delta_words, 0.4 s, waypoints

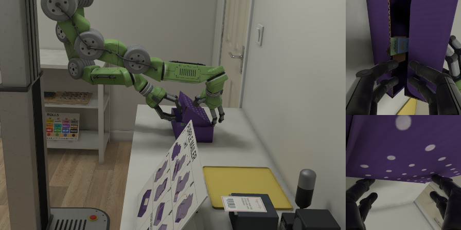R 183 588 1659, 0 79 61, -59 -50 64, 104, tips 19 -60 147, 18 60 146, -18 61 147, -18 -61 147. L 45 588 1626, 78 62 7, 62 -78 6, 18, tips 18 17 147, 18 -17 147, -18 -17 147, -18 18 147. Base. Camera 689, 2 34 94, 100 -5 0

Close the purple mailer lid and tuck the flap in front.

R left 15 down 8 near 5 tipnear 1 ccw 11 tipright 8 close 1i500499501m500500500r500500500 L left 14 down 19 near 1 tipnear 1 tipleft 14 open 6t501506501i500500500m500500500r500499499
